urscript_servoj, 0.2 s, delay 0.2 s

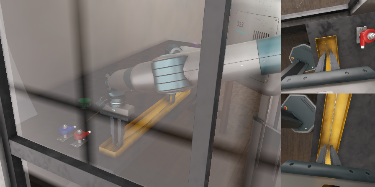R joints -53 26 48 138 -128 100 -46, 118 -521 22, 0 0 -100, 62 -79 0, 16. L joints 80 -17 -112 68 -92 69 -57, 515 -228 23, 0 0 -100, 59 -81 0, 16. Torso joints 820. Camera 836 731 654, -37 -85 -39, -92 39 1
servoj([-0.9184, 0.4579, 0.8429, 2.4005, -2.2387, 1.7481, -0.7964]) # right
rq_move(222) # right
servoj([1.3980, -0.2948, -1.9500, 1.1796, -1.6027, 1.2058, -0.9952]) # left
rq_move(224) # left
set_torso([0.820])

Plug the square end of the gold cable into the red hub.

servoj([-0.8824, 0.5920, 0.9360, 2.4686, -2.0591, 1.8466, -0.6448]) # right
servoj([1.5425, -0.2578, -1.8587, 1.3500, -1.5345, 1.2911, -0.9002]) # left
